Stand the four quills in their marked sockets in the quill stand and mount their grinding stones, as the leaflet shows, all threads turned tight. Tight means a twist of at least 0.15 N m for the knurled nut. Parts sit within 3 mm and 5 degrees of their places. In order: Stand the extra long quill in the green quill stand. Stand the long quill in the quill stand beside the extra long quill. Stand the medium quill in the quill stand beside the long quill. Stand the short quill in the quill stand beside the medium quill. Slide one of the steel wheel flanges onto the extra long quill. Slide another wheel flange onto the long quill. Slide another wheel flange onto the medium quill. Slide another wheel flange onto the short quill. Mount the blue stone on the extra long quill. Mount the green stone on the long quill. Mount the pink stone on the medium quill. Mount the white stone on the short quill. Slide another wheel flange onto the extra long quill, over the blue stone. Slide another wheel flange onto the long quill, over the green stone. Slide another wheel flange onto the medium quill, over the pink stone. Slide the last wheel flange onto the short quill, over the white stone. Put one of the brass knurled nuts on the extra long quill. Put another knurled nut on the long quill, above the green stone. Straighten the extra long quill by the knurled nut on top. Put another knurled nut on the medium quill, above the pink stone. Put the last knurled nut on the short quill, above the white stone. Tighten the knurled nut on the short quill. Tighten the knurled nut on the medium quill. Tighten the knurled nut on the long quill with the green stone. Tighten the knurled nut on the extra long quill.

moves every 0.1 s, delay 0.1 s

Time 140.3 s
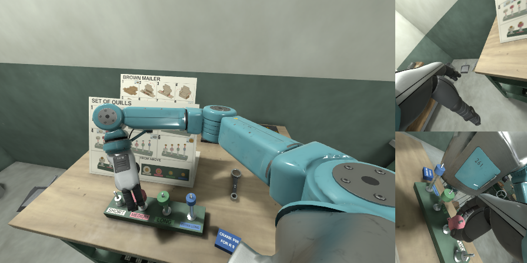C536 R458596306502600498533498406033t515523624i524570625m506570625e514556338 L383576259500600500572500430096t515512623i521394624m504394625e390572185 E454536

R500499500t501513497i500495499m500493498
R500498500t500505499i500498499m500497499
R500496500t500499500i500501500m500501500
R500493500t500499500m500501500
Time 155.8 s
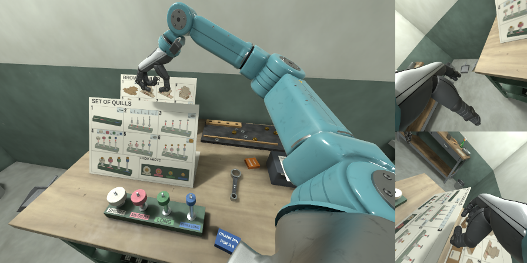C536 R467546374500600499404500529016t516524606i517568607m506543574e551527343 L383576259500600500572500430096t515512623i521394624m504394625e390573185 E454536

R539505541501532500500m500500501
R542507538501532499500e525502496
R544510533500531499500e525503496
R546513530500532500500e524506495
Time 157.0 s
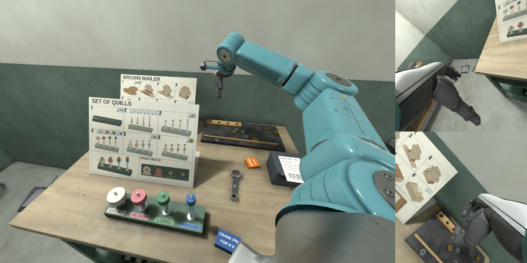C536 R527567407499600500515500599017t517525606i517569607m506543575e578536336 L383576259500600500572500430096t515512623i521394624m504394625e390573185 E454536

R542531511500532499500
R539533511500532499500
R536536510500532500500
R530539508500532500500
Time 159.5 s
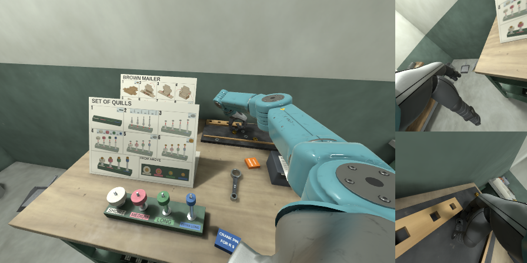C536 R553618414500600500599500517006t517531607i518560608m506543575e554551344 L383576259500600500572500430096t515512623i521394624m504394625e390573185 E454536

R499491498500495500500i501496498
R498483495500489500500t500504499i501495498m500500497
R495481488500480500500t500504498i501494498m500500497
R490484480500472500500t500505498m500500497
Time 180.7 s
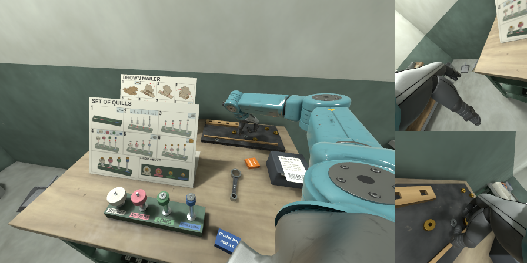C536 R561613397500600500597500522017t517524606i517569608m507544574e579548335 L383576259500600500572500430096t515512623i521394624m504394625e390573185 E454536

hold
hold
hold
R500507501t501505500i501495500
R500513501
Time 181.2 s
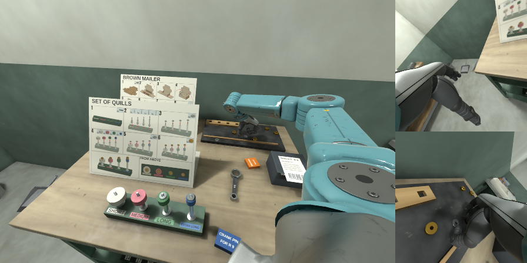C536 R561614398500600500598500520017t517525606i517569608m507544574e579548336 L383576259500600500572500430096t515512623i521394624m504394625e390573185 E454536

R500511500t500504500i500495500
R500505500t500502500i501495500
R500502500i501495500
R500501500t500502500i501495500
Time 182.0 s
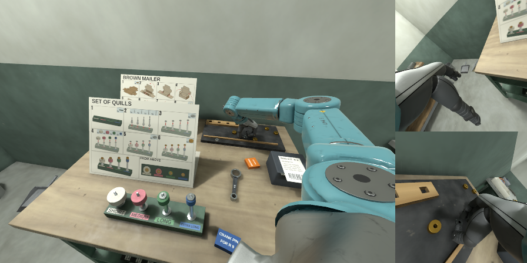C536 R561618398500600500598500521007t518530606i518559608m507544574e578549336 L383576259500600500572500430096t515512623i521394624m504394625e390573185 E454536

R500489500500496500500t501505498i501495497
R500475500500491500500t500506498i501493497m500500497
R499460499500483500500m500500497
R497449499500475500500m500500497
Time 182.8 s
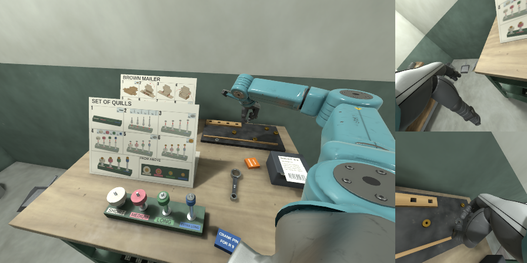C536 R558590397500600501579500561006t518531607i518560608m507544567e590542329 L383576259500600500572500430096t515512623i521394624m504394625e390573185 E454536

R468455488500473500500t500506496m500500497
R465458486500474500500
R462461485500475500500
R459464484499475500500m500501499
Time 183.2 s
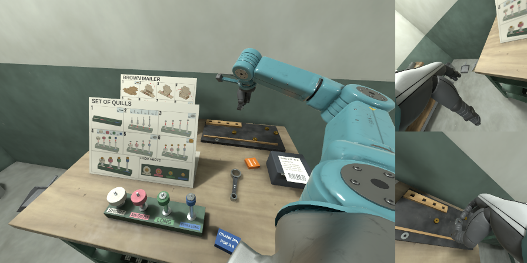C536 R543568391500600501545499589006t518531607i518560608m507544564e590540329 L383576259500600500572500430096t515512623i521394624m504394625e390573185 E454536

R456467484499476500500
R455469483500477500500e480492513 Le500500501
R454472481500478501500
R454473478500479501500
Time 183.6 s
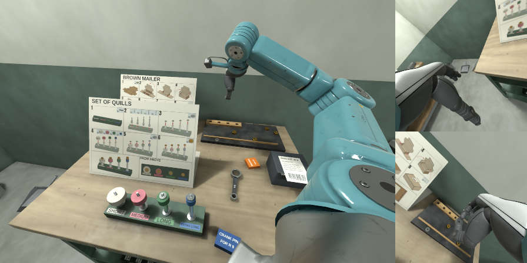C536 R524554383500600501511499599006t518531607i518560608m507545563e582537334 L383576259500600500572500430096t515512623i521394624m504394625e390573185 E454536

R454477475499480500500
R454480473499481500500
R455484469500482500500
R457487466500483500500e475489509
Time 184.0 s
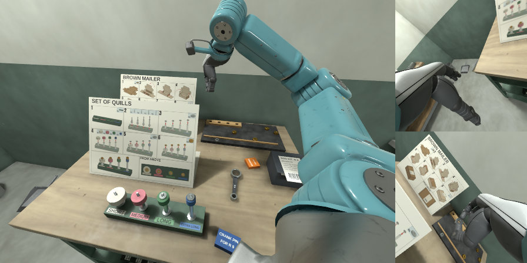C536 R507546374500600500485500599006t518531607i518560608m507545563e573534339 L383576259500600500572500430096t515512623i521394624m504394625e390573185 E454536

R458491463500484500500e475489507
R460496460499485501500e474490506
R462501457499486501500e473492505
R465505455500487500500e476490504
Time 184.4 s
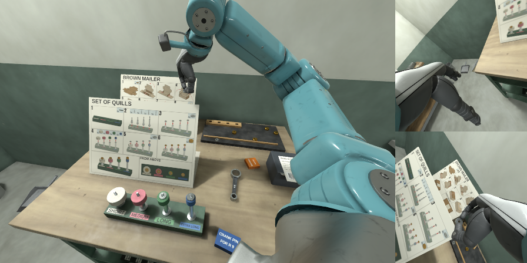C536 R489542358500600500462500593006t518531607i518560608m507545563e561530342 L383576259500600500572500430096t515512623i521394624m504394625e390573185 E454536

R469509454500488500500e476490503
R472512453499489500500e476494503
R473516453499489501500e473498502
R474519454499490501500e472494500
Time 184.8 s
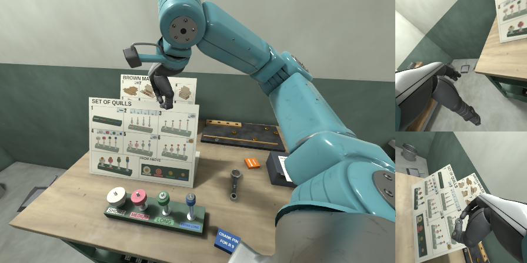C536 R474546336500600500445500583006t518531607i518560608m507545563e548526343 L383576259500600500572500430096t515512623i521394624m504394625e390573185 E454536

R476524457499491500500e474493499
R478528460500492500500e473497499
R481533465500493500500
R483537469499493500500
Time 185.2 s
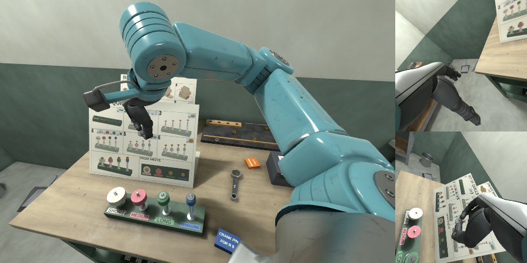C536 R464557318500600501434500575006t518531607i518560608m507545563e535525343 L383576259500600500572500430096t515512623i521394624m504394625e390573185 E454536

R487541475499494500500
R490544481500494501500
R493546488500494501500
R497546494499495500500e498524502
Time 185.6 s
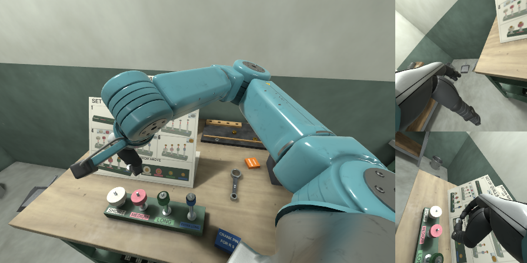C536 R459575308500600501428500569006t518531607i518560608m507545563e528534343 L383576259500600500572500430096t515512623i521394624m504394625e390573185 E454536

R499541498500496500500
R500533500500497500500
R500519500
R500507500
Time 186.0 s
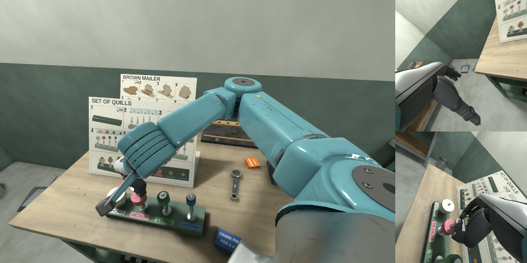C536 R458591307501600500424500565006t518531607i518560608m507545563e528541343 L383576259500600500572500430096t515512623i521394624m504394625e390573185 E454536

hold
hold
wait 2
R501499500t499505496
hold
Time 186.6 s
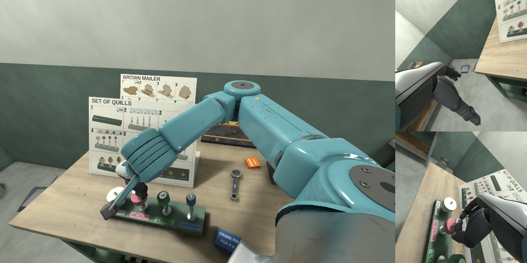C536 R458591307500600500424500565006t518531607i518560609m507545563e528542344 L383576259500600500572500430096t515512623i521394624m504394625e390573185 E454536

hold
hold
R500501500
R500502500
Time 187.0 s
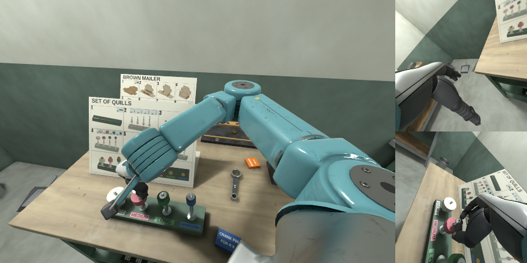C536 R458591307500600500424500565006t518531607i518560609m507545563e528542344 L383576259500600500572500430096t515512623i521394624m504394625e390573185 E454536

R500504500
R500505500
R500505500
R500505500
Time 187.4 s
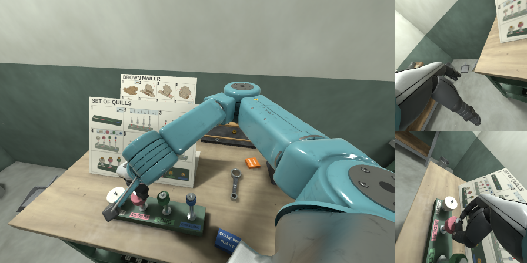C536 R458593307500600500424500565006t518531607i518560609m507545563e528543344 L383576259500600500572500430096t515512623i521394624m504394625e390573185 E454536

R500506500
R500507500
R500506500
R500504500
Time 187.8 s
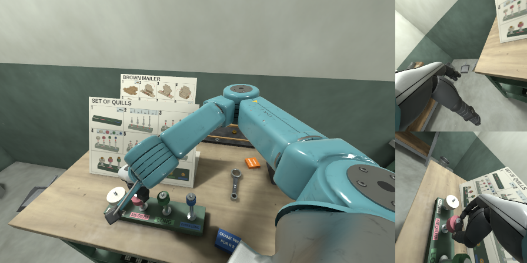C536 R458596307500600500424500565006t518532607i518560609m507545563e528545344 L383576259500600500572500430096t515512623i521394624m504394625e390573185 E454536

R500502500
hold
hold
R500500500t499503498i501496498
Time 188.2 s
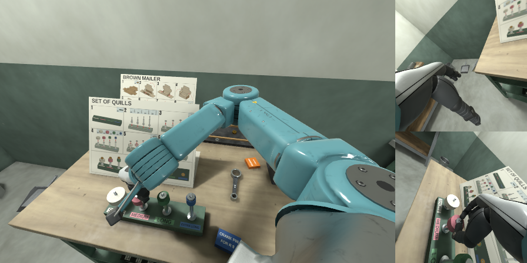C536 R458596307500600500424500565006t518532607i518560609m507545563e528545344 L383576259500600500572500430096t515512623i521394624m504394625e390573185 E454536

R500498500t500501500i500499500
R500497500t500499500i500501500
R500493500500499501500t500498500i499502500
R500479500500496501500t500497500i500503500m500500501
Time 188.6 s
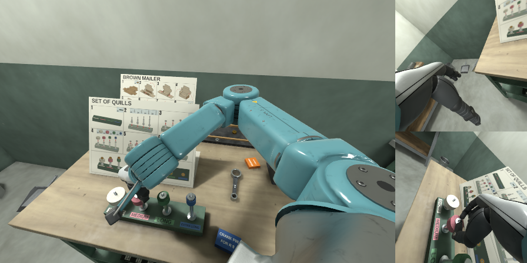C536 R458595307500600500424500565007t518531607i518561609m507545563e528545344 L383576259500600500572500430096t515512623i521394624m504394625e390573185 E454536

R500464500500493500500t499492501i499508499m500499505e508476501
R500452502500488500500t499495501m500500506
R501445505500485500500t500497499m500500506
R503445512500484500500t500500499m500500506
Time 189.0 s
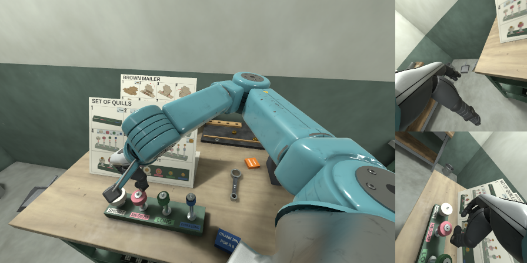C536 R458576308500600500415500552017t517525607i517569608m507544569e535534344 L383576259500600500572500430096t515512623i521394624m504394625e390573185 E454536

R504447519500483499500
R506450526500484499500m500499503
R507453533500485500500
R508459539500485500500
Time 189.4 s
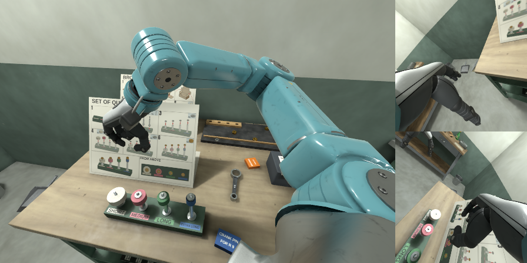C536 R461554318500600500405500531017t517525606i517569608m507543574e546528344 L383576259500600500572500430096t515512623i521394624m504394625e390573185 E454536

R510464543500485500500e519495498
R511470547500486500500
R512473549500488500500
R514479551501489500500
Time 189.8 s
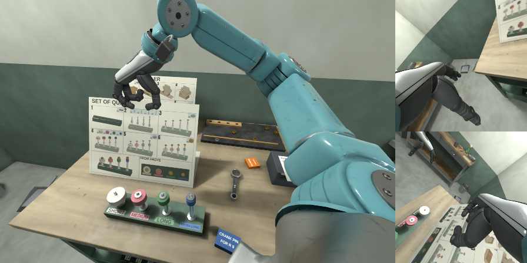C536 R465540338500600499401500511017t517525606i517569608m507543574e552527343 L383576259500600500572500430096t515512623i521394624m504394625e390573185 E454536

R518483551501489500500
R524489550501490500500
R529495549501491500500
R534502546501493499500e510501499
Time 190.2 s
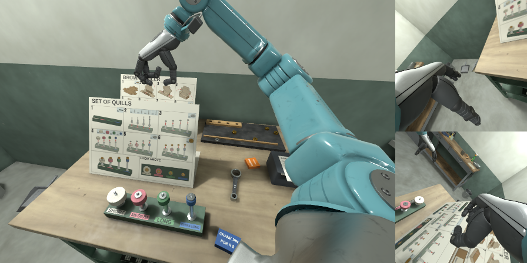C536 R473535357499600500400499498017t517525606i517569608m507543574e553528343 L383576259500600500572500430096t515512623i521394624m504394625e390573185 E454536

R537508542501494499500e513502498
R540515537501495500500
R542521533500496500500
R543525528500497499500
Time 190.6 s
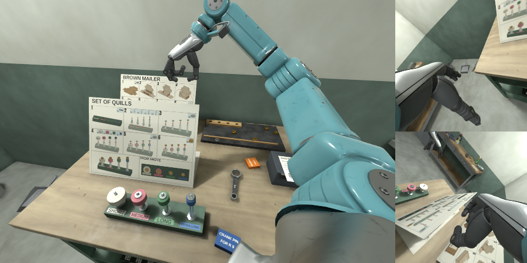C536 R492541376499600500401499488017t517525606i517569608m507543574e560531342 L383576259500600500572500430096t515512623i521394624m504394625e390573185 E454536

R542528524
R540533521
R537536520
R532540517500501500500
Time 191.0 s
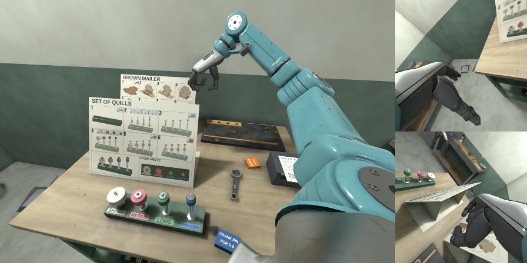C536 R507553384500600500401500487017t517525606i517569608m507543574e567535341 L383576259500600500572500430096t515512623i521394624m504394625e390573185 E454536

R528542515500502500500
R524545512500503499500
R519546510500504500500
R515547508501505500500
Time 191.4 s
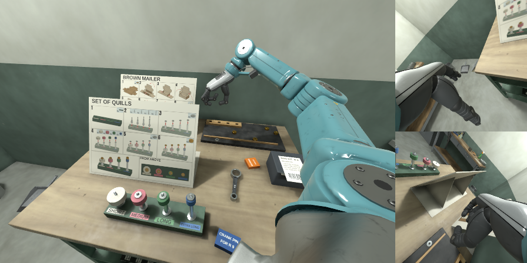C536 R519574391500600499400500491017t517525606i517569608m507543574e577542337 L383576259500600500572500430096t515512623i521394624m504394625e390573185 E454536

R512548507501506500500
R508548505500506500500
R505548503500507500500
R503547501500507500500
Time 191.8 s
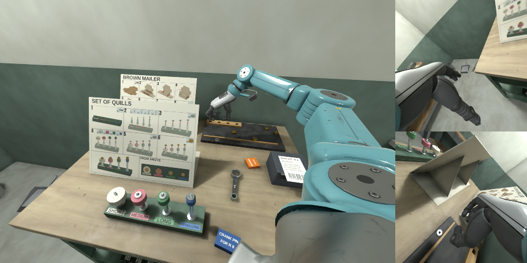C536 R523594393500600500400500500017t517525606i517569608m507543574e581546335 L383576259500600500572500430096t515512623i521394624m504394625e390573185 E454536

R502546500500507500500e504504497
R501541500501506500500
R500533500501505500500
R500520500
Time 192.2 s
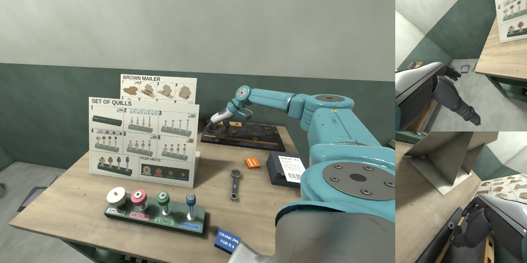C536 R524612393500600500400500509017t517525606i517569608m507543574e582548334 L383576259500600500572500430096t515512623i521394624m504394625e390573185 E454536

hold
hold
hold
R500507500t501505500i501495500
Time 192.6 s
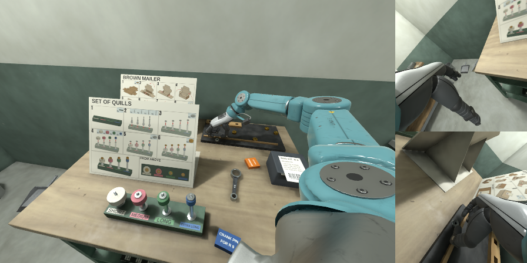C536 R524614393500600500400500510017t517525606i517569608m507543574e582548334 L383576259500600500572500430096t515512623i521394624m504394625e390573185 E454536

R500514500
R500512500i501495500
R500505500t500502500i500495500
R500501500i500495500
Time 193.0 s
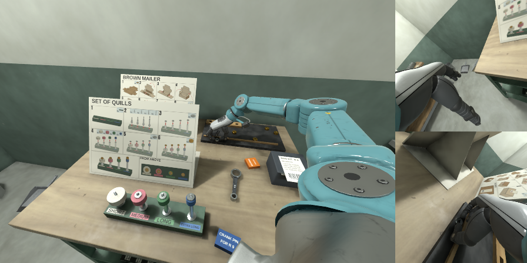C536 R524618393500600500400500509009t518530607i518563608m507543574e581550335 L383576259500600500572500430096t515512623i521394624m504394625e390573185 E454536

Rt500502500i501495500
Rt500503500i501495500
Rt500500499i500498499
Rt500502498i500497498m500500498
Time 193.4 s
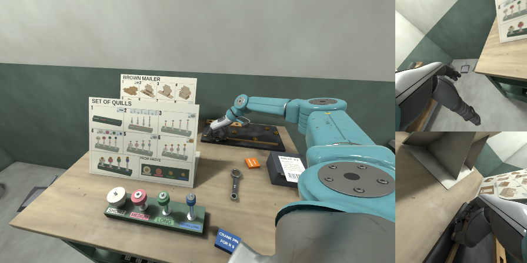C536 R524618393500600500400500509007t518530607i518560609m507543574e581550335 L383576259500600500572500430096t515512623i521394624m504394625e390573185 E454536

R500499500m500500497
R500489500500496500500t501505498i501495498m500500497
R500477498500490500500t500505498m500500497
R500467491500482500500t500505498i501494497m500500497
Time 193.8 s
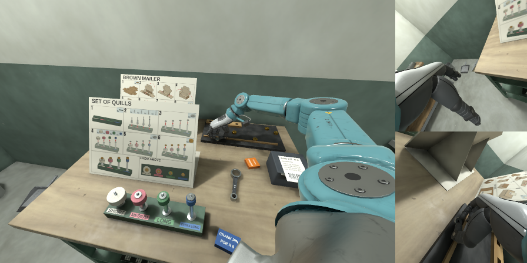C536 R524613393500600500400500503006t518531607i518560608m507543570e581549335 L383576259500600500572500430096t515512623i521394624m504394625e390573185 E454536

R499462482500475500500t500506498i501493497m500500497
R498466468499471500500
R498474457499470500500m500500497
R497482449499471500500
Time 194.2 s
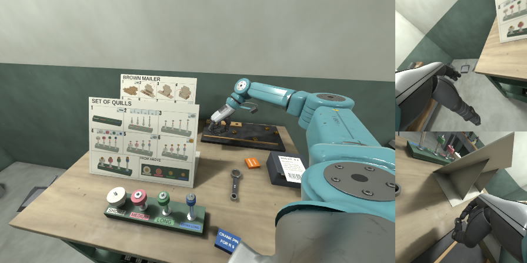C536 R523599380500600501407500464005t518531607i518560609m507543567e583546334 L383576259500600500572500430096t515512623i521394624m504394625e390573185 E454536

R497488445499472500500t500506496m500500497
R497492443499473500500
R497493443499473500500
R496492442499475500500t500505497m500501499
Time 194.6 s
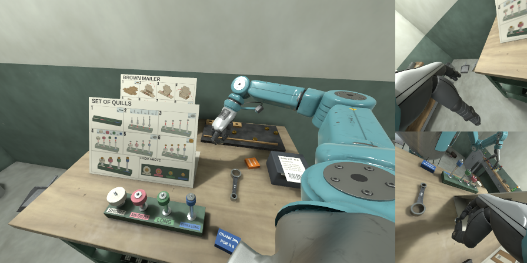C536 R522595357500600501428500431005t518532607i518560609m507543564e589543330 L383576259500600500572500430096t515512623i521394624m504394625e390573185 E454536

R494492442499476500500
R489492444499477500500
R483492446499479500500
R475491449499480500500
